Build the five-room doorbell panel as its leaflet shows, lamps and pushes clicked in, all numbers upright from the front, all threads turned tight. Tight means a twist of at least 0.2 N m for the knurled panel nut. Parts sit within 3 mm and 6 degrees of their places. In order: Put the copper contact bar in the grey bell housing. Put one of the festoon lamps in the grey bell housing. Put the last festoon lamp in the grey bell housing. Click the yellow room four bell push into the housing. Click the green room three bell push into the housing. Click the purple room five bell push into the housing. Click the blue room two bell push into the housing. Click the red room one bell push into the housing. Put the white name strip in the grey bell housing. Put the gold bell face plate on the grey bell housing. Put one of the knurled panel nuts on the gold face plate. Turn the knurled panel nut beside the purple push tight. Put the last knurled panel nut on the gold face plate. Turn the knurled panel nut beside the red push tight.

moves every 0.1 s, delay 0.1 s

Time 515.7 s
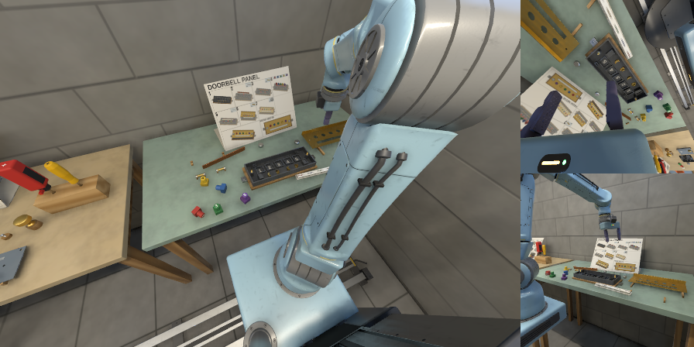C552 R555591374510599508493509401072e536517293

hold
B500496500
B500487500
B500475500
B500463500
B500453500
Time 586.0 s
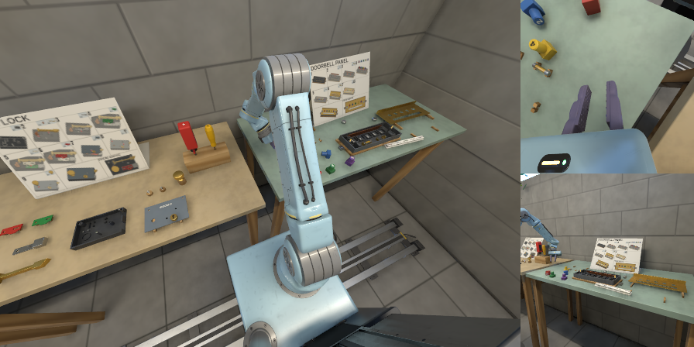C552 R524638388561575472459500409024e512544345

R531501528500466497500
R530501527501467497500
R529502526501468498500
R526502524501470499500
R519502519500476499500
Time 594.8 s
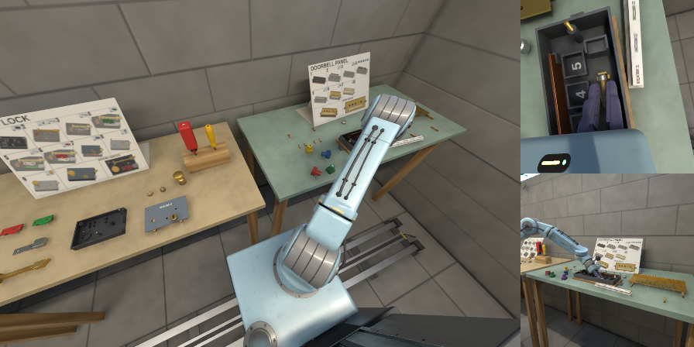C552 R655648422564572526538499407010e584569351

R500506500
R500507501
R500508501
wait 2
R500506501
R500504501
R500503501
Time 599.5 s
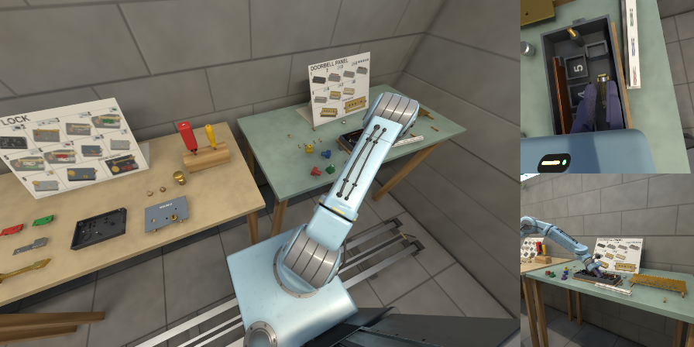C552 R655644422564572526538499407016e583567350

R483479496500498500500
R468486492500496500500
R455494489500494499500
R446499487500494499500
R442501487500494500500
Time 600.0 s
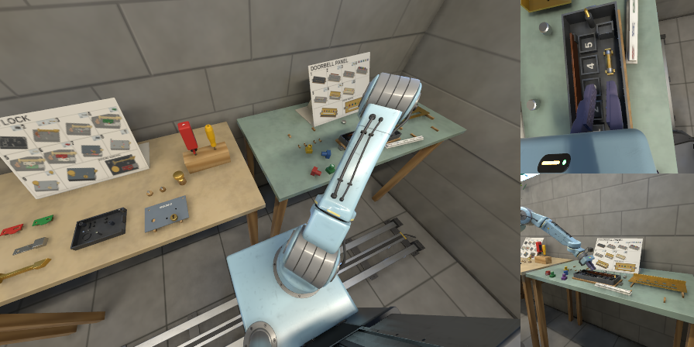C552 R639637418563571531545499410016e573554346

R441502486500493500500e458476495
R440502486500493500500e461479493
R440503486500493500500e465481490
R440503486500493500500e472483488
R439503485500493500500e476484486
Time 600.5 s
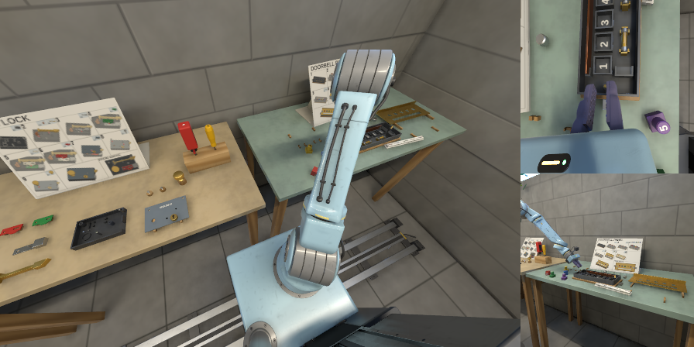C552 R606637410558571539556499417016e551541342

R440502485500493499500e478486486
R441503486500493499500
R440502487500493500500
R443502487500494500500
R450502488500494500500
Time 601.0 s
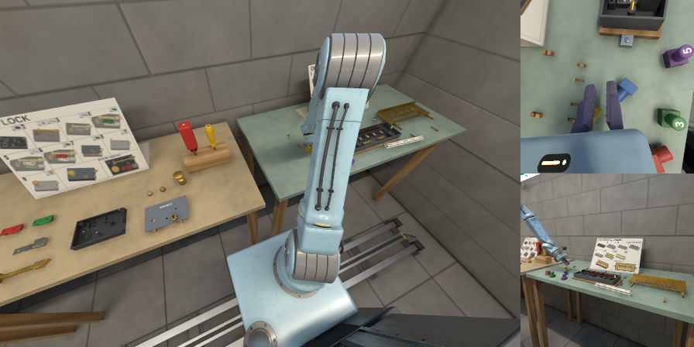C552 R573638402553570547567499426016e538534335

R463502492500495500500
R477501495
R489500498500499500500
hold
hold
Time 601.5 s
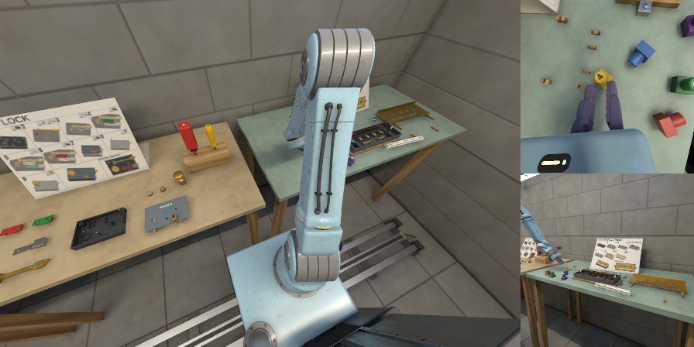C552 R558638398550570551571499430016e531531332

hold
hold
R501503501499500501519
R502506502499499501500
R504510504500499501500
R505513506500498501500
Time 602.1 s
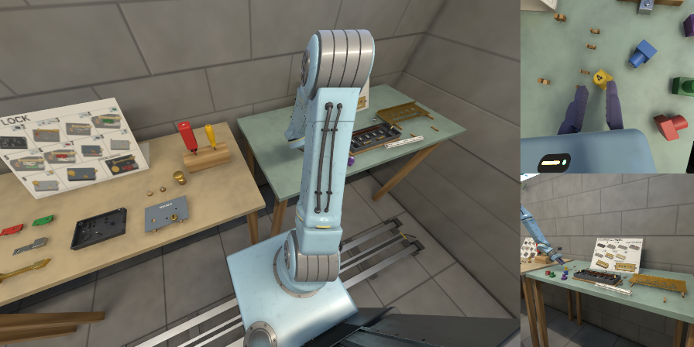C552 R559640399549571550572499431035e532532333

R506514507
R506514507
R505512506
R504510505
R502506503
